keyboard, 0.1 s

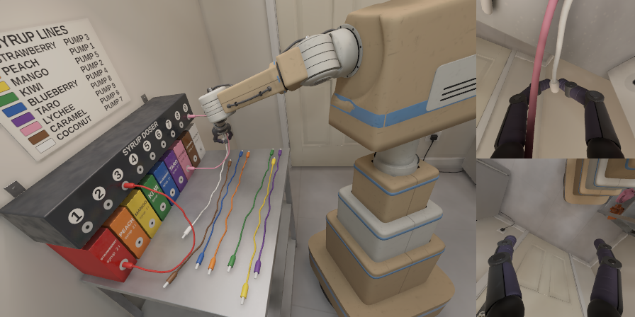R 696 324 954, 0 100 0, -97 0 -25, 126, tips 0 -74 146, 0 74 147. L -199 560 978, -13 85 51, -96 2 -29, 8, tips 0 11 145, 0 -14 146. Base. Camera 609, -13 57 81, 98 22 0

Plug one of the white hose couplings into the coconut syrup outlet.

L> d1 s2 i1 q4 x8
